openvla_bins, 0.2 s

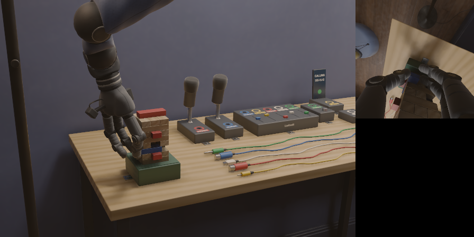R -121 80 1145, 24 89 39, -65 -15 74, 19, tips 0 -21 176, 15 19 178, -15 22 178. Base. Camera 532, 0 -95 -31

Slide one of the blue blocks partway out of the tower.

120 129 125 128 128 128 31 128 128 128 128 128 128 128 128 128 128 128 128
